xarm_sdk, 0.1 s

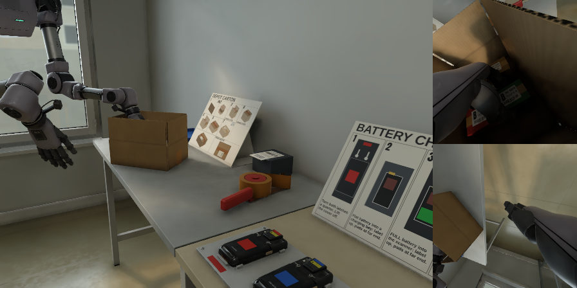R 443 -109 192, -36 92 -14, 13 -10 -99, 30, tips 56 104 74, 30 143 97, 5 154 102, -20 144 97, -44 122 85. L 480 219 72, -17 -13 -98, -98 -4 17, 59, tips 15 -9 124, 24 -83 126, 5 -83 126, -11 -41 60, -27 -38 54. Base. Camera 1283 -845 434, -36 89 -26, 93 38 1
right.set_servo_cartesian([442.8, -109.0, 191.5, -98.0, -5.0, 22.0])
right.set_gripper_position(261)
right.move_thumb(55.6, 103.7, 74.1)
right.move_index(30.3, 142.8, 96.5)
right.move_middle(5.0, 153.6, 101.6)
right.move_ring(-20.1, 144.2, 97.2)
right.move_little(-44.2, 121.8, 85.1)
left.set_servo_cartesian([480.2, 219.4, 71.7, 169.9, -6.9, -86.7])
left.set_gripper_position(520)
left.move_thumb(14.5, -9.4, 124.5)
left.move_index(23.8, -83.0, 125.5)
left.move_middle(5.0, -83.4, 125.5)
left.move_ring(-11.5, -40.6, 59.7)
left.move_little(-27.2, -38.0, 54.3)
base.move(0.0, 0.0, 0.0)

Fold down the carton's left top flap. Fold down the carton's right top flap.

right.move_thumb(56.2, 104.2, 74.2)
right.move_index(30.2, 142.8, 96.5)
right.move_little(-44.4, 121.7, 85.0)
left.set_servo_cartesian([480.2, 219.5, 71.7, 169.9, -6.9, -86.7])
left.set_gripper_position(541)
left.move_thumb(14.6, -8.3, 124.5)
left.move_index(24.1, -83.7, 125.5)
left.move_middle(5.0, -84.3, 125.5)
left.move_ring(-11.5, -39.7, 65.2)
left.move_little(-27.2, -37.6, 58.7)
base.move(0.1, 0.0, 0.0)
